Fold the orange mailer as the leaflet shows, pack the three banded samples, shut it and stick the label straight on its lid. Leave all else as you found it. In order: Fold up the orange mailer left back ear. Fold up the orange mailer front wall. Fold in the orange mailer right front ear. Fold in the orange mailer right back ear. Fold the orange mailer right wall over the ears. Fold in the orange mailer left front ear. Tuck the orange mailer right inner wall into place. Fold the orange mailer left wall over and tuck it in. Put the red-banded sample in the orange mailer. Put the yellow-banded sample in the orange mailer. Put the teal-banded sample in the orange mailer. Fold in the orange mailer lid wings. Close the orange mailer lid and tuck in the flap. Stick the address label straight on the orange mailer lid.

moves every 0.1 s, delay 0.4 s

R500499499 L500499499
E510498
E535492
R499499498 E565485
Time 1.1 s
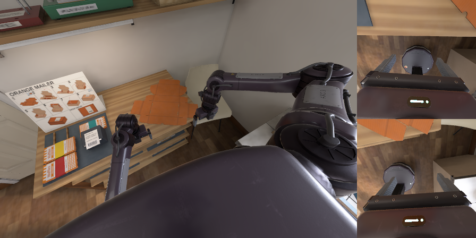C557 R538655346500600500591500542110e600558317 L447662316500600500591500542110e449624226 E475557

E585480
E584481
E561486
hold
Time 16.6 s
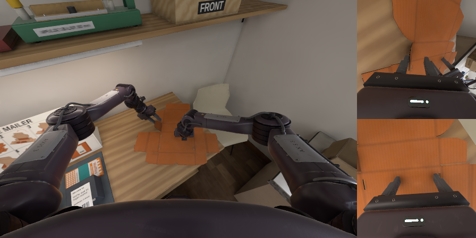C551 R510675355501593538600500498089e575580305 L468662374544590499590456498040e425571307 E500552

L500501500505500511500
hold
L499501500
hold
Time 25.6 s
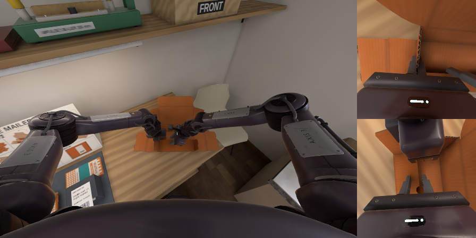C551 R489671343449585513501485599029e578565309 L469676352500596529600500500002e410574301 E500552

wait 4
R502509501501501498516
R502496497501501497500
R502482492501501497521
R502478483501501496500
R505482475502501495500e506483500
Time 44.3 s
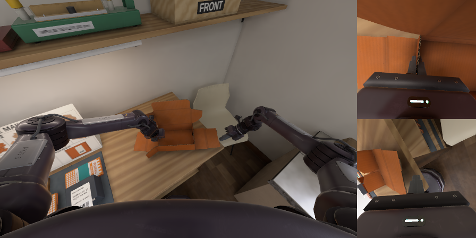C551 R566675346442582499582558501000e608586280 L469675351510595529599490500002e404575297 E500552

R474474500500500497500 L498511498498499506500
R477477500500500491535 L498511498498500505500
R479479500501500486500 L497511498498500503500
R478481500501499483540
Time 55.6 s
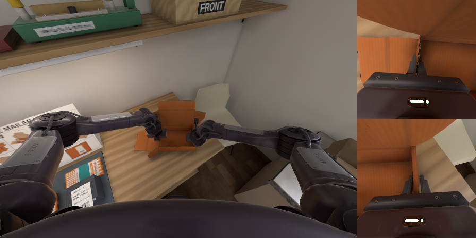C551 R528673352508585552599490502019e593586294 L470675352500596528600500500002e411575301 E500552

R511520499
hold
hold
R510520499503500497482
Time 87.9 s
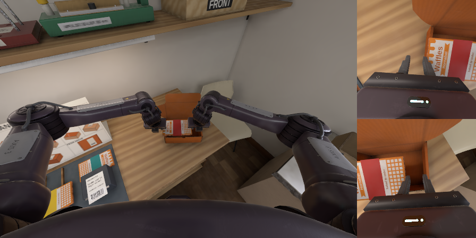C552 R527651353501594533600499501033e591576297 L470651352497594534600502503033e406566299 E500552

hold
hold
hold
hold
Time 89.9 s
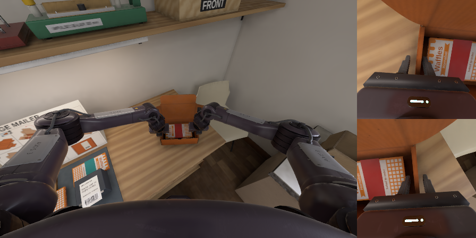C552 R530672360500594534600498505033e590584296 L472672357496594534600502507033e414576300 E500552

R506499499 L495499498500500499500
L497499499
R501499499
hold
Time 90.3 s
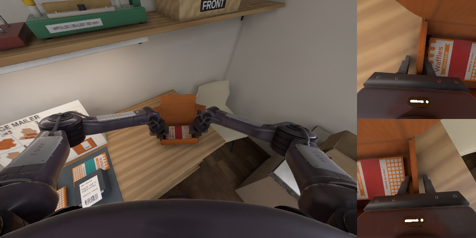C552 R530675360498594534600500505035e591585295 L472675356498594534600500506035e413577300 E500552

hold
hold
hold
hold
hold
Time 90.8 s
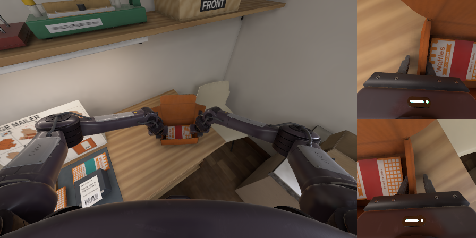C552 R531675360498594534600500506035e592584294 L471675356498594534600500506035e412577299 E500552

L500498499
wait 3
R500477499e502489505 L500477499
R500455499e506481506 L500455499
R501446499e506480506 L500446499
R501450498 L500450498
R502465495503502500500 L497466499503502500500
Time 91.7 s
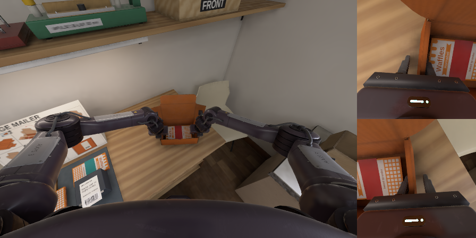C552 R531674359498594534600500505035e592582295 L471674356498594534600500506035e411575299 E500552

R503483491505504500500 L495483498505504500500
R503494492 L495494498503503501500
R500498496501501500500 L498498499
hold
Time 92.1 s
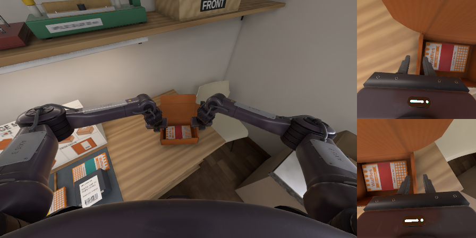C552 R532652360498594535600500505035e596575296 L471652357498593536600499506035e407567300 E500552

hold
hold
B497503504
B491509511
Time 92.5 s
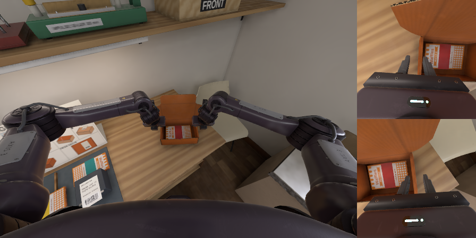C551 R533650357499592539600500502035e598575295 L470649356499592539600500502035e405566299 E500552

B484516518
B477522525
B471528532
B466533538
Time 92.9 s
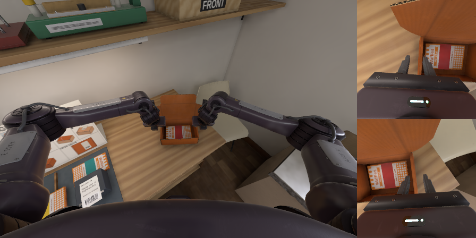C552 R532650357499592539600500502035e596575294 L469650356499592539600500502035e402566296 E500552

B462537543
B458540548
R500499499 B455542551
B452544554
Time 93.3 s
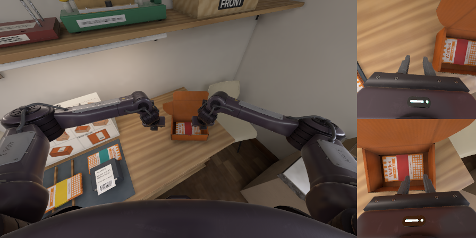C552 R532650357499592539600500502035e594575294 L469649355499592539600500502035e400566294 E500552

B450545555
B450546556
B451546555
B453544553
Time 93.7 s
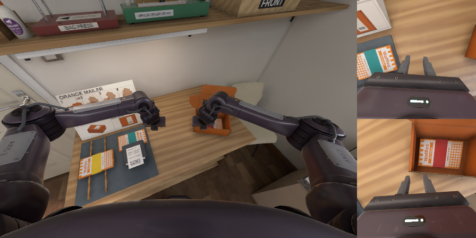C552 R533650357499592539600500502035e594575293 L470649356499592539600500502035e400566293 E500552

B455541550
B459538547
B463535542
B468531536
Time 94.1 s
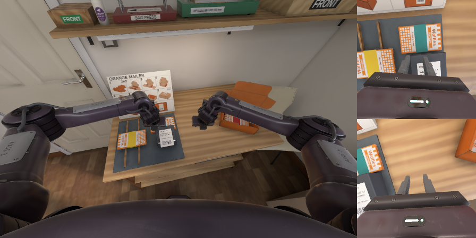C552 R533649357500592539600500502035e595575294 L470649356499592539600500502035e401566294 E500552

B474526530
R502500500 B479520524
B486514516
B493508509
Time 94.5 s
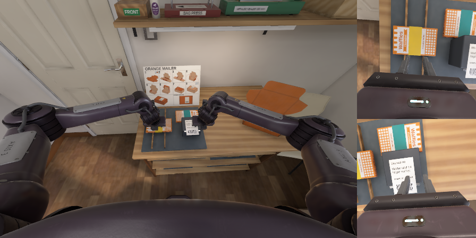C551 R533649358500592539600500502035e596575295 L470649356499592539600500502035e403566296 E500552

hold
hold
hold
hold
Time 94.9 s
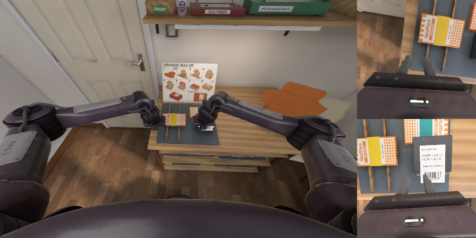C551 R533649358500592539600500502035e599575296 L470649357499592539600500502035e406567299 E500552

hold
hold
hold
hold
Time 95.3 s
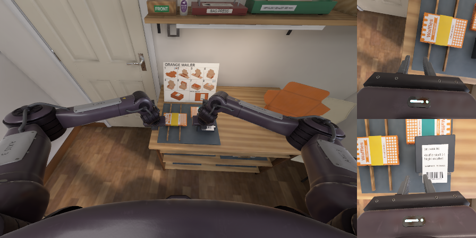C552 R532650357499592539600500502035e597575294 L469650356499592539600500502035e404566298 E500552

hold
hold
R490497496501503500500 L491497504501503500533
R482496493502505500500 L485497511503506500500
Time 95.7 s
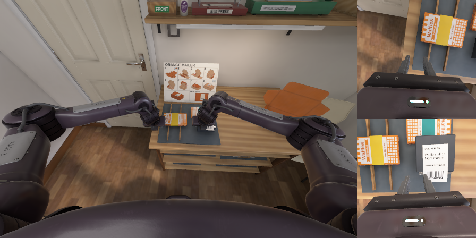C552 R533650357499592539600500502035e598575295 L470649356499592539600500502035e405566299 E500552

R485498492502504500500 L497501520503505500500
R496500494502503500500 L517506527
R508503496 L533509532501501500500
R515504496501501500500 L539510533
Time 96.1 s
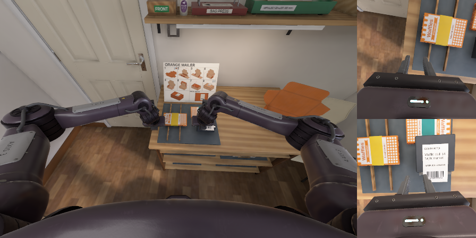C552 R529649357500592540600500499035e594576296 L467649358500592540600500499035e401566296 E500552

R515504496 L538509530501500500500e547505518
R512503495501500500500 L536508529502500500500e549503515
R511503495 L534508529
R510502496501500500500 L531508526
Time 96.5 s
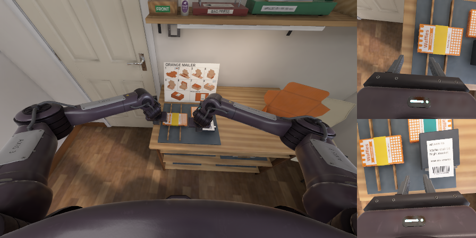C552 R530650355502591542600500495035e597577295 L476652371502591542600500495068e417569304 E500552

R507501498 L519505515
L506500504
hold
hold
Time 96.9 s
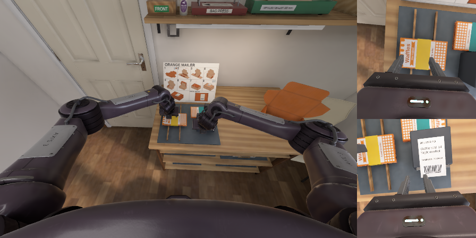C552 R535652353502590543600500495035e601577291 L491657384502590543600501495068e438571309 E500552

hold
hold
L500515499501498500500
L499529498501497500500
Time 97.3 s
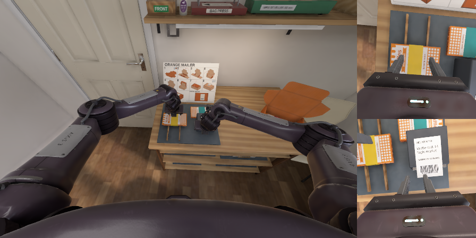C552 R536652353502590543600500494035e602577291 L494657387502590543600500496068e440571309 E500552

L499526498500498500500
L499513497
L498505489
L498501481
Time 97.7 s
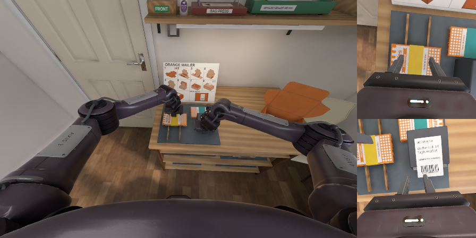C552 R536652353502590543600500494035e602577291 L495662387501590544600500497068e442575308 E500552

L498501476e487500499
L499501476e489500499
L499501477e489502498
L499501476e490502498
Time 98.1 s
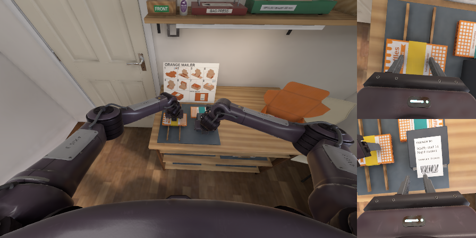C552 R536652353502590543600500494035e602577291 L494668385501590544600500499068e440577307 E500552

L499501476
L499501477
L499501476
L498501477
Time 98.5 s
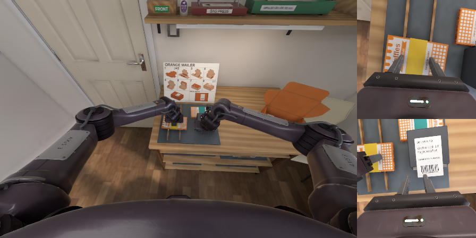C552 R536652353502590543600500494035e602577291 L494668375501590544600500499068e433577306 E500552

L499501477
L499501477
L499501477e495502498
L498499479499500500467e495499499
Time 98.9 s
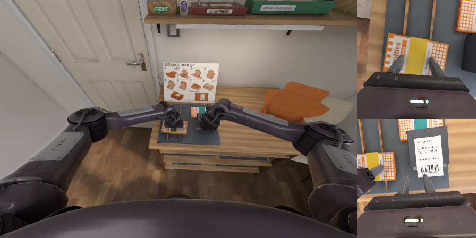C552 R536652353502590543600500494035e602577291 L494668365501590544600500498068e428578305 E500552

L495485486e493494500
L488470495e488487501
L475472500
L462482502
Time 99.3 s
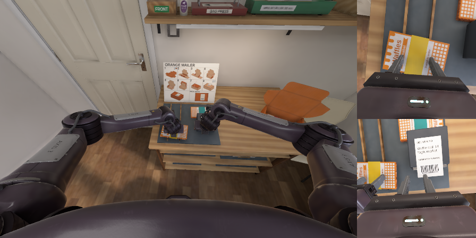C552 R536652353502590543600500494035e602577291 L494668356501590544600500498068e425579304 E500552

L456487502
R495499500 L455487501
R479499502501498500500 L456487501e466487483
R466499504501496500500 L459489501e472486484
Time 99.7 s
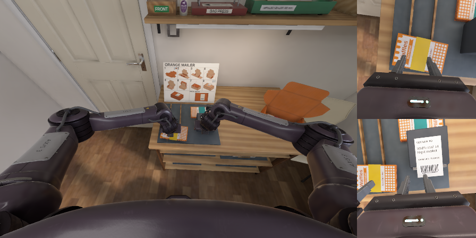C552 R536652353502590543600500494035e601577291 L486658354501590544600500498041e414573302 E500552

R474499503 L475493501
hold
R501500499500500500500 L501499499
R503500498
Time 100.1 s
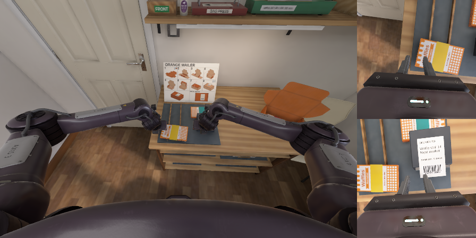C551 R530652354501590544600500497035e596578295 L467653355501590544600500498035e399568294 E500552

hold
hold
R499516497500504500500 L500517508500504500500
R499533496500509500500e489513500 L501533515500508500500
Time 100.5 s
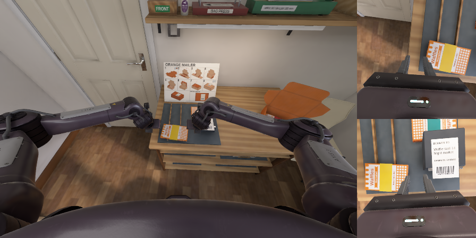C552 R526652355501590544600500498035e594579296 L463652355501590543600500498035e398567293 E500552

R499535496500509500500e487512501 L502534514500508500500
R500527497500506500500 L502527511501507500500
R500520497500503500500 L501521505
R499514498 L502515500
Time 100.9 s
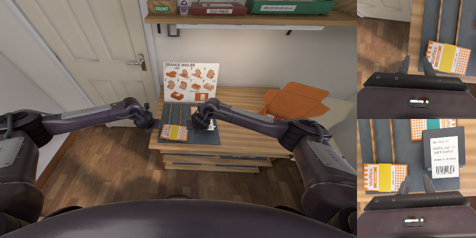C551 R526657354503590543600500494035e592582296 L463657358502590543600500494035e399570294 E500552

R493508499 L508508497
R487502500 L513501497
R490499501 L510499498
hold
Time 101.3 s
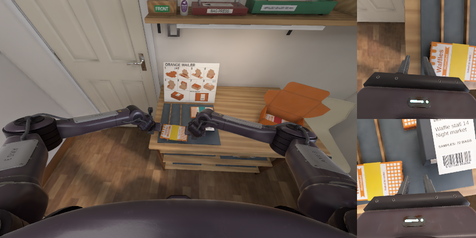C552 R525669353507590543599500485035e589585295 L464669362506590543599500487035e402574294 E500552

hold
R496489499 L505489498
R496479499 L505479498e499490503
R496474499 L505475498
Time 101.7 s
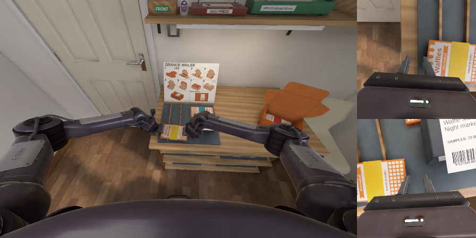C551 R523670354508590543599499485033e586587296 L466670362505590544599501487033e404575295 E500552

R496474499 L505475498
R496473499 L505474498
R496472500e499489506 L506473499
R498473502 L507474500
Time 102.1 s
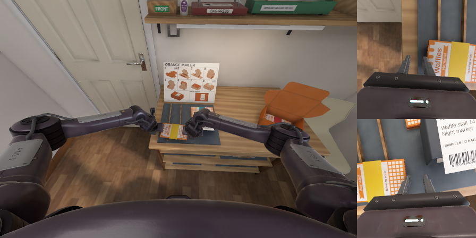C552 R523665354508590543599499485034e587585296 L466665362504590544599501487033e402571295 E500552

R502476505500497501500 L512476500500499498500
R518487511500490502500 L527488493500492498500
R532498515501485502500 L540498486500486499500e536508521
R524501510501489502500 L533501488500490499500
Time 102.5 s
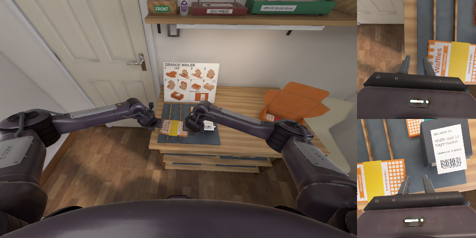C552 R523654354508590543599499485033e587581298 L466654362504590544599502487033e401568295 E500552

R507499502501495502500 L516498495
hold
R491497498
hold
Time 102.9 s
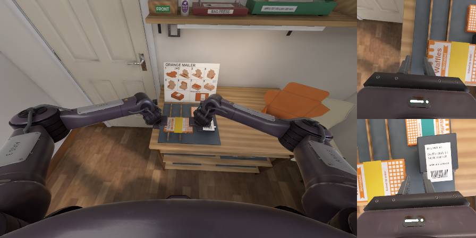C552 R534651359502590544600498499033e599578293 L476650359499590544600501501033e411569301 E500552

hold
hold
B501499499
B504495496
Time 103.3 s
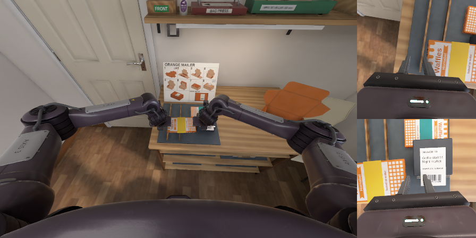C552 R534651359501590544600499501034e599578293 L477650359498590544600501503033e411569301 E500552

B509489490
B515482483
B521474476
L509499500 B526468470
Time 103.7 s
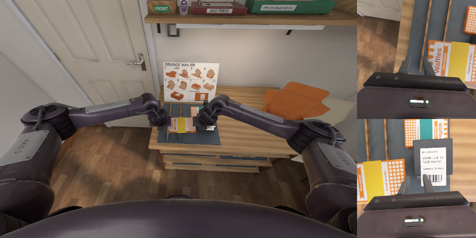C551 R534651360501590544600499501034e600578293 L477650359498590544600501503033e411569302 E500552

B530463465
B533458461
B536453457
B538450454
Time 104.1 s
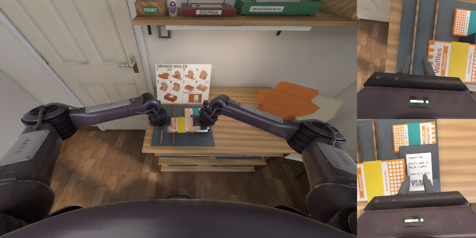C551 R535651360501590544600498501033e603578294 L478650359498590544600501502033e415569305 E500552

B540448452
B541447451
B541446450
B541447451
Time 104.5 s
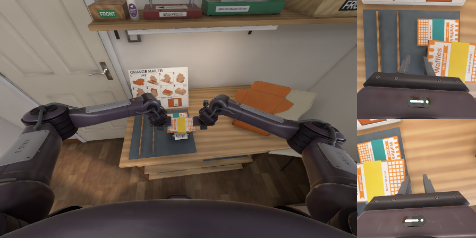C552 R534651360501590544600499501033e604578294 L477651359498590544600501502033e416569305 E500552

B539449453
B537452455
B534456459
B531460463
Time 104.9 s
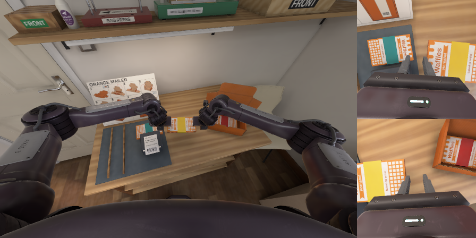C552 R534651359501590544600499501033e604578293 L477651358498590544600501503033e415569305 E500552

B527465468
R493497497500499501500 B523471473
B518478479
B513485485
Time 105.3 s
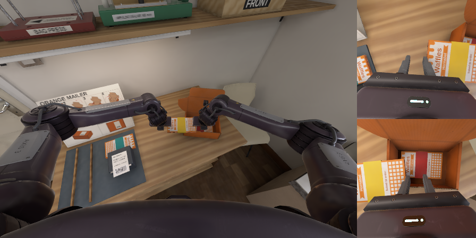C552 R534651359500590544600499501033e602578292 L477651358498590544600501503033e413569303 E500552

B507492492
hold
hold
R494497498
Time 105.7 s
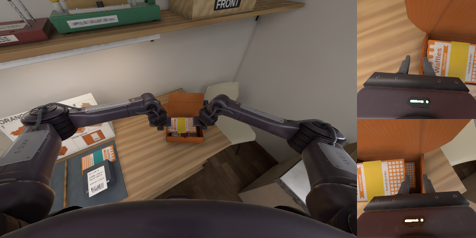C552 R533651359500590544600499501033e599578292 L476650358498590544600501503033e410569301 E500552

hold
hold
hold
hold
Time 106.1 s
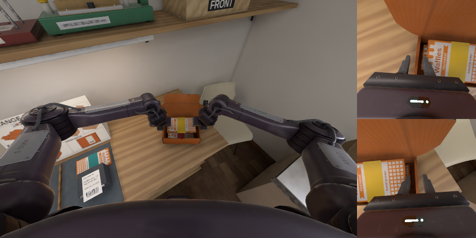C552 R534651359501590544600499501033e599578293 L477650358498590544600501503033e411569301 E500552

hold
R495504496500501501500 L504505499501502499500
R495513494500502501500 L505514500500503499500
R495523495500501502500 L505523500
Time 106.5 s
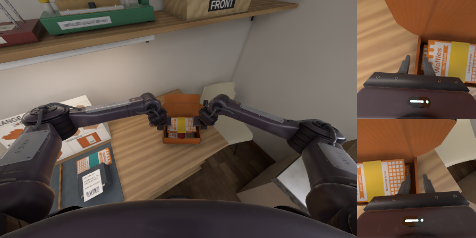C552 R534651360501590544600499501034e599578293 L477651358498590544600501503033e411569301 E500552

R495529498500500502500 L504529499500502498500
R494532498 L503531499
R494530498 L503530498e507511499
R494521498 L504521498
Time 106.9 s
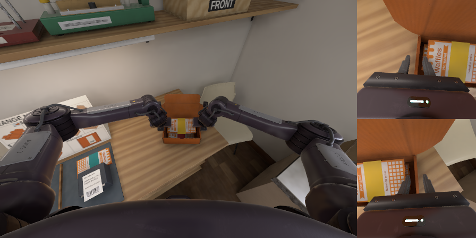C552 R534655359502590544600498499033e599580292 L477655359498590544600502501033e412572301 E500552

R496511498 L504511498
R503504498 L501504498
R510499498 L499500498
R510498498 L499499498
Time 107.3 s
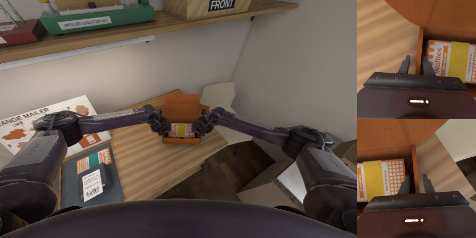C552 R534669358502590543600499498034e597585291 L477669359499590543600501500033e413577300 E500552

R507499499 L502499499
R503500500
hold
R501499499
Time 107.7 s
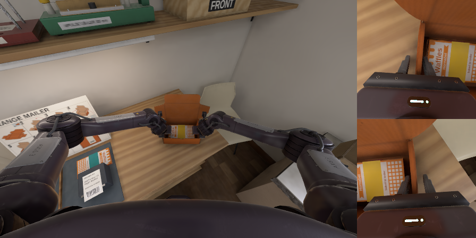C552 R537671358501590544600500499035e599585289 L476671359500590544600500499035e412577299 E500552

hold
hold
R499480499e500492505 L499480499
R497460499e502486507 L497461499
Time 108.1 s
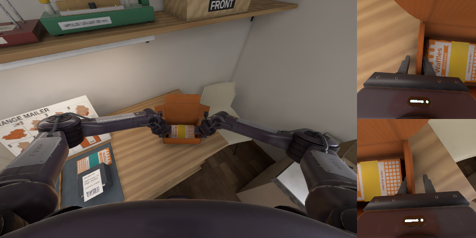C552 R538671358500590544600500499035e600584289 L477671359501590544600500499035e413577299 E500552

R496453499e501485508 L497454499
R495457500499499499500 L495457498499499500500
R489468507492496499500 L484469498493496500500
R484481512486494499500 L475482498487493500500e499486503
R487491508490496500500 L481493499490495500500
